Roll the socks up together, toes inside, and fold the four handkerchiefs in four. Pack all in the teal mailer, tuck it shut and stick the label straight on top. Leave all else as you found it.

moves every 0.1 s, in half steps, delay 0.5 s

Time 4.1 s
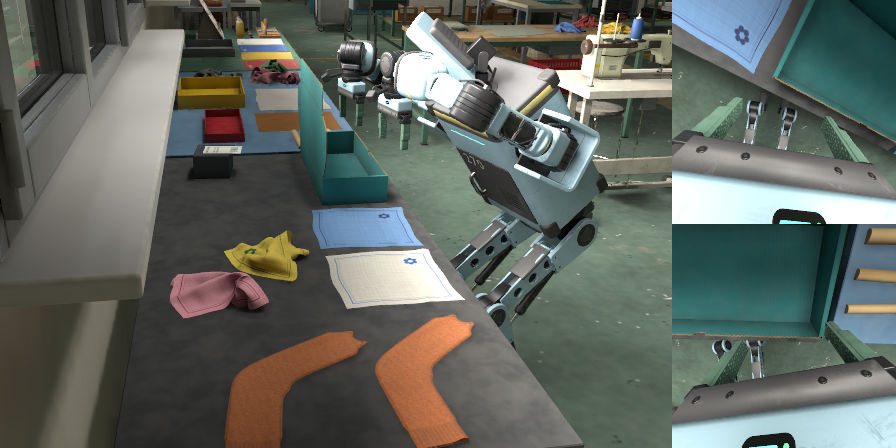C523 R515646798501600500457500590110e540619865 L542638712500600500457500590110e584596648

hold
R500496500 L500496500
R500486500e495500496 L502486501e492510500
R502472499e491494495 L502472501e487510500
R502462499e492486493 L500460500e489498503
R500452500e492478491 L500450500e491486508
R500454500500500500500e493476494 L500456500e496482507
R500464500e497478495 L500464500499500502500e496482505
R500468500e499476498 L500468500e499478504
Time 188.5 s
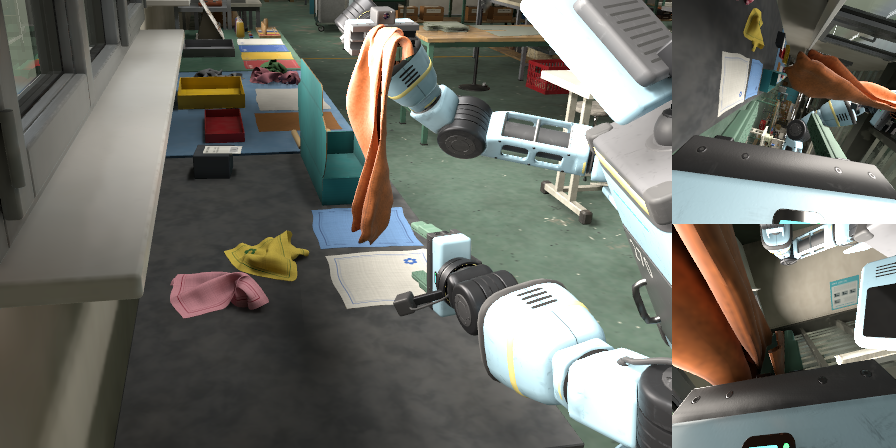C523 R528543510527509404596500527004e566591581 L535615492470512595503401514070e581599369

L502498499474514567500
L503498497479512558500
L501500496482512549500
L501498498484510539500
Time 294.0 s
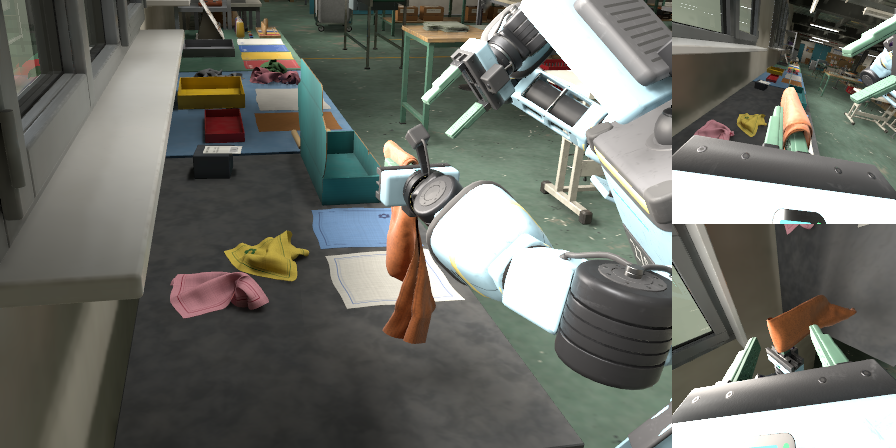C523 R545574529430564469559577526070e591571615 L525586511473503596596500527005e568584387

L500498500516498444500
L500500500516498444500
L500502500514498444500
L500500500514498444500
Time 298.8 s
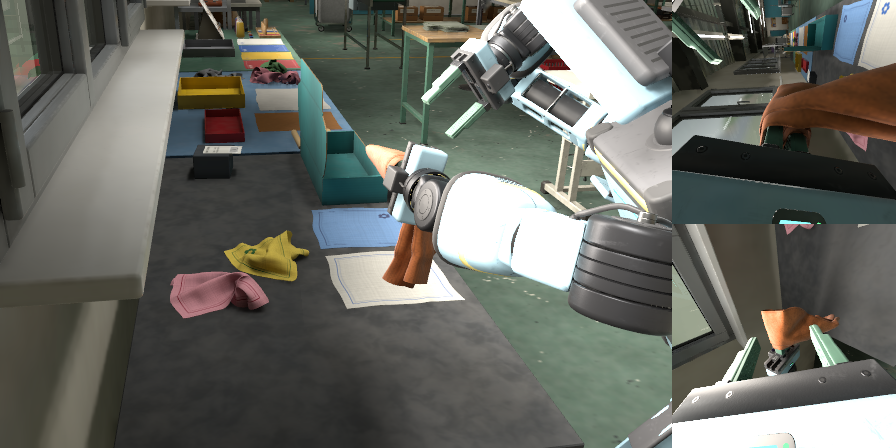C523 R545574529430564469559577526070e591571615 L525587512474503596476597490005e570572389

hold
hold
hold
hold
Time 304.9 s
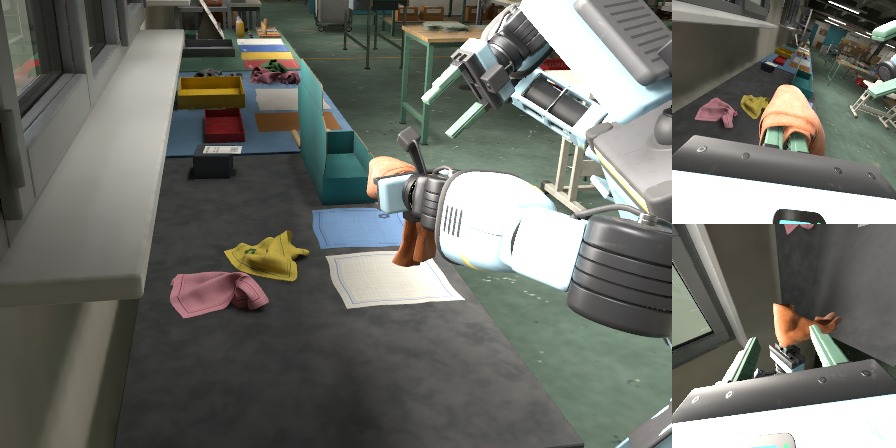C523 R545574529430564469559577526070e591571615 L523593511470517594594488532005e570572389

L500504500510492465500
L500504500512494466500
L499506498513494464500
L499506498511494464500
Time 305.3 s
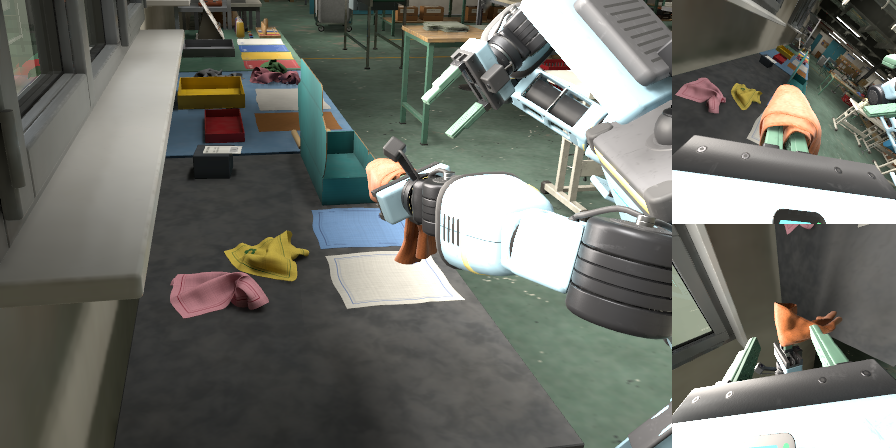C523 R545574529430564469559577526070e591571615 L523594511470518594585460534005e569573389

L500504500511494464500
L499504502511494464500
L500506500510492465500
L500506500510492465500
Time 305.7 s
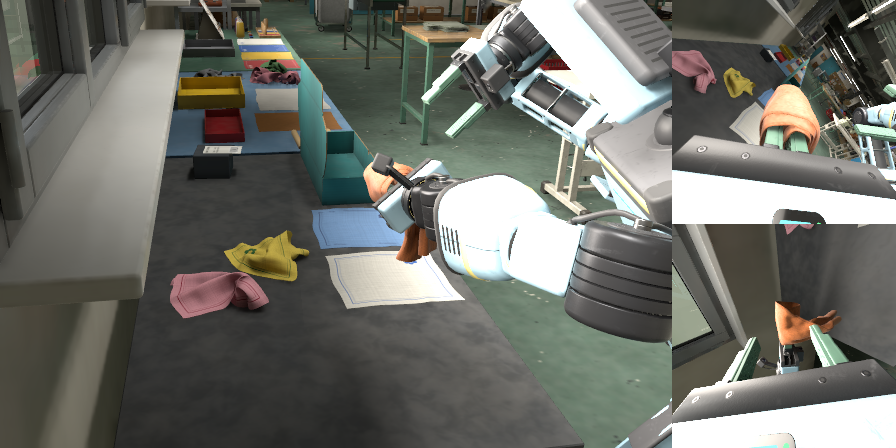C523 R545574529430564469559577526070e591571615 L523595511470518594572439534005e569574389

L499506498511494464500
L498504499511494464500
L500504500512492466500
L500506500510492465500
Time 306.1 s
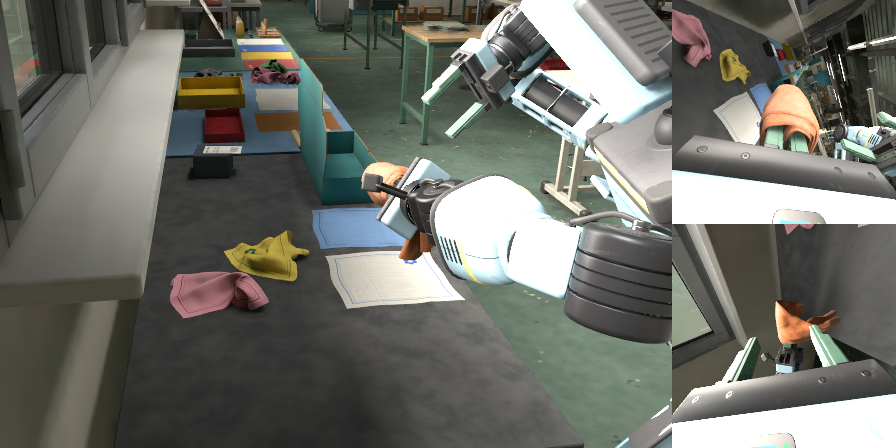C523 R545574529430564469559577526070e591571615 L523596511470518594548418531005e569574389

L500506500511494464500
L500504500511494464500
L500506500511492464500
L498504499512492466500
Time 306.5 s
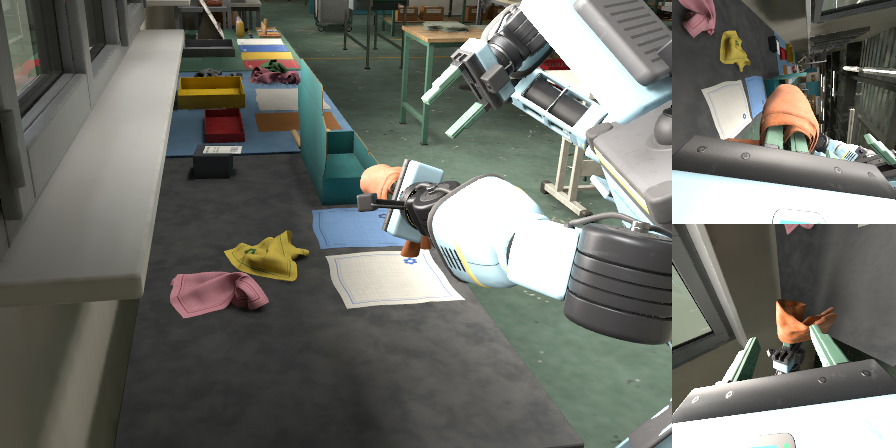C523 R545574529430564469559577526070e591571615 L523597510470518594522406526005e569575389

L498506499512492466500
L498506499510494465500
L500506500511494464500
L500504500511492464500
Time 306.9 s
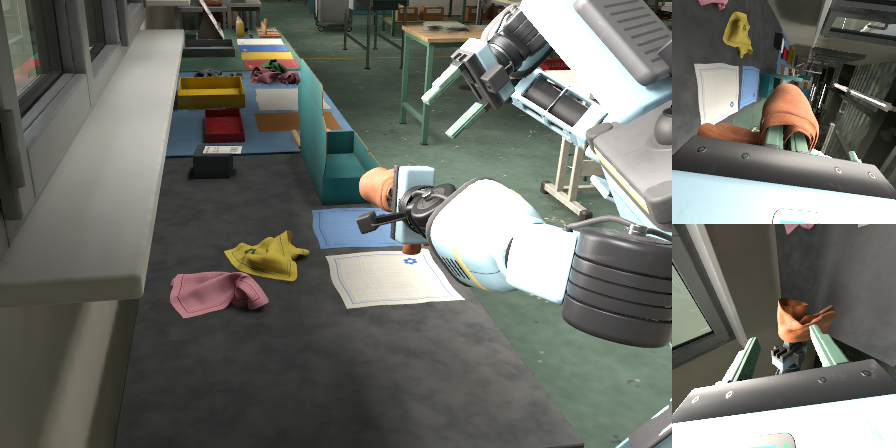C523 R545574529430564469559577526070e591571615 L523599510471519594494402518005e569575389

L501506498510492465500
L500504500510492465500
L500506500511492464500
L500506500511494464500
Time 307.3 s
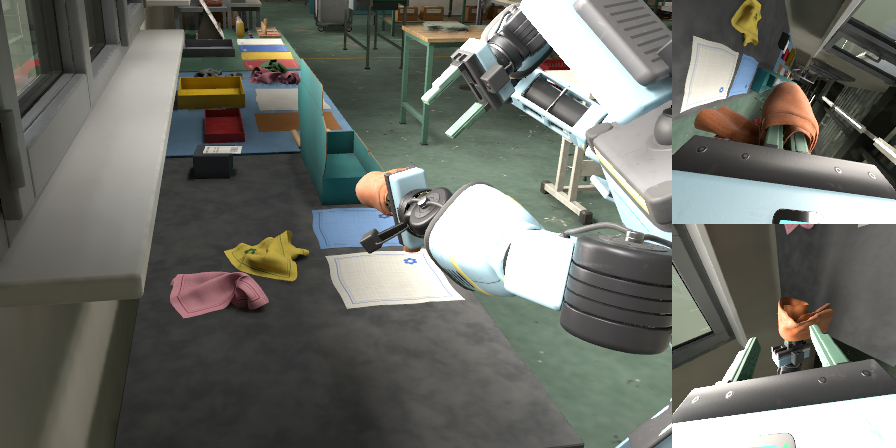C523 R545574529430564469559577526070e591571615 L523600510471519594471405510005e568577389

L498506499512494466500
L498504499512492466500
L499506498511492464500
L500506500511492464500
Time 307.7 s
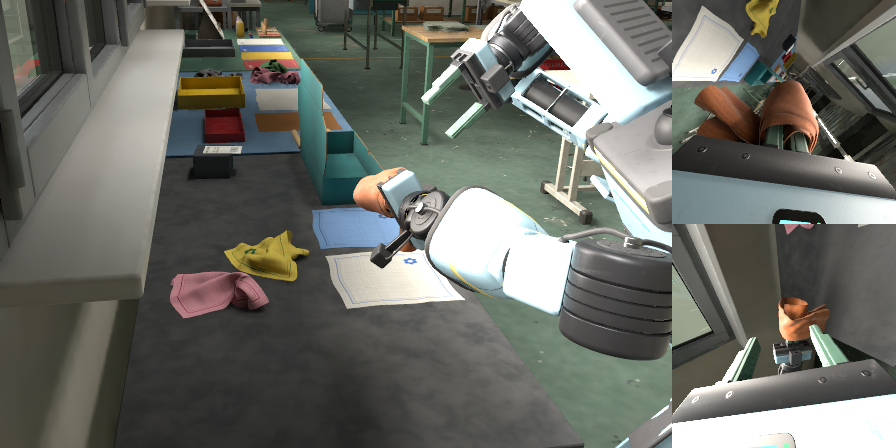C523 R545574529430564469559577526070e591571615 L523601510470520593443418499005e568578389

L499504502510494465500
L499508498510494465500
L498502499510492465500
L500508500511492464500
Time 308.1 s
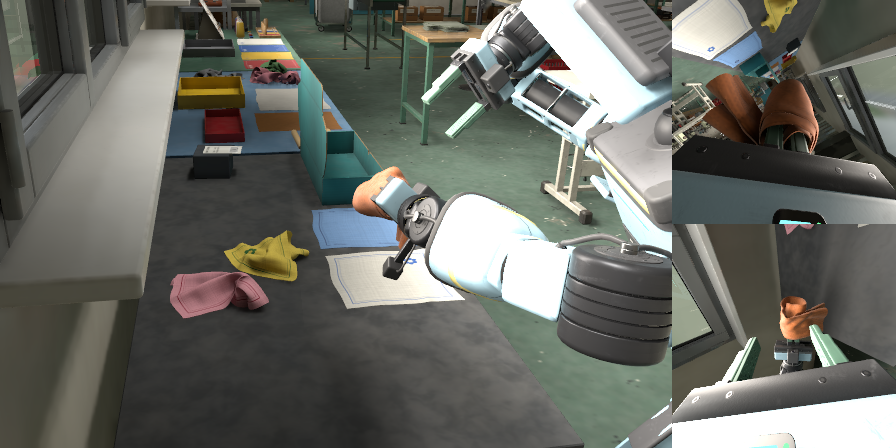C523 R545574529430564469559577526070e591571615 L522602510471519594423437489005e568579389

L499506498511492464500e502506501
L499504498510492465500
L500504500510492465500
L500508500511492464500
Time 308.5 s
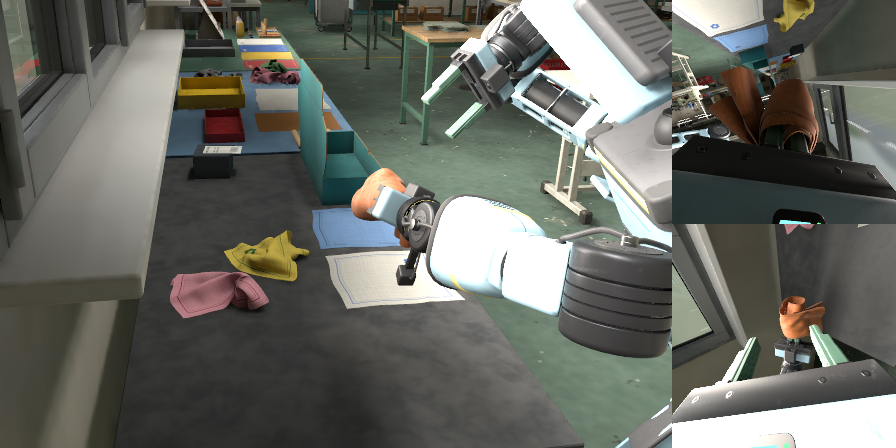C523 R545574529430564469559577526070e591571615 L522603510471520594412457482005e568578389

L500504500510492465500
L500506500510492465500
L500504500510492465500
L498506499511492464500
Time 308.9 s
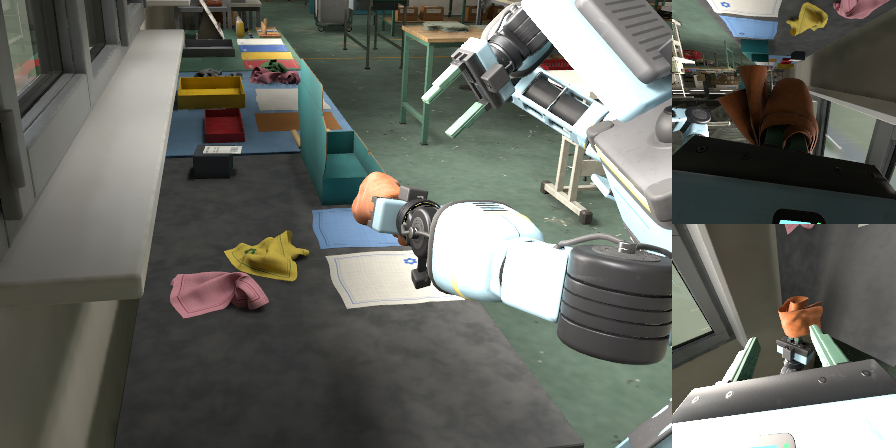C523 R545574529430564469559577526070e591570615 L522605510471520593405487473005e568579389

L498506499511492464500
L498506499511492464500
L500504500512492466500
L500504500512492466500
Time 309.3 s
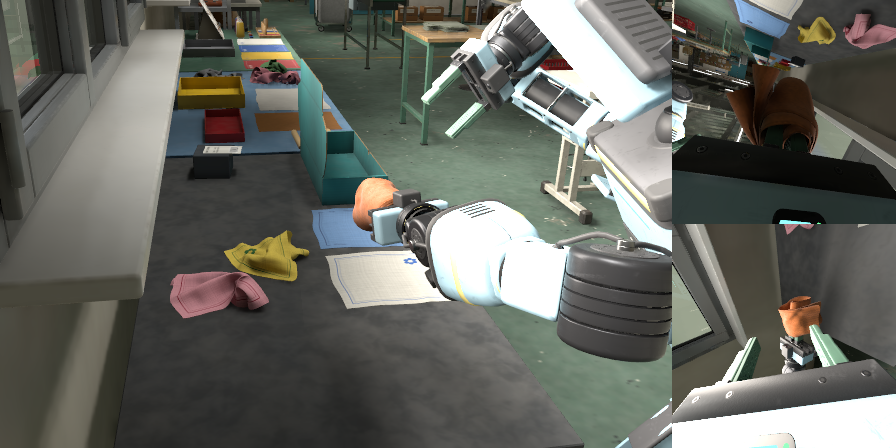C523 R545574529430564469559577526070e592570615 L522606510471521593406512468005e567579389

L500504500510492465500
L498506499510494467500
L500504500506496479500
hold
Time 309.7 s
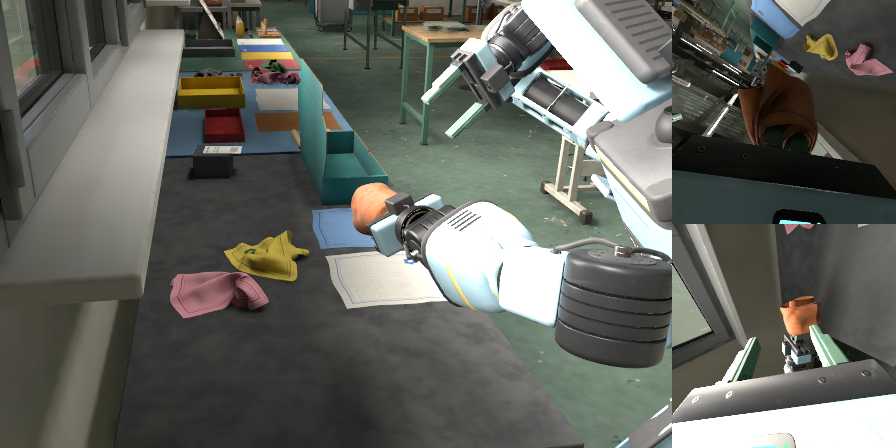C523 R545574529430564469559577526070e591570615 L522607510471521593417543465005e567581389

hold
hold
hold
hold
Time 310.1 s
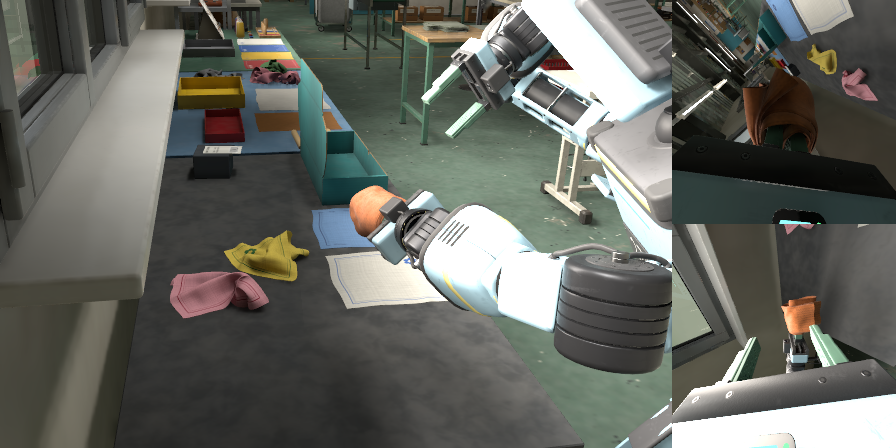C523 R545574529430564469559577526070e591570615 L522608510471521593430562465005e567582389

hold
hold
R493520496498498491500 L502512499
R485542494499498481504 L504522499
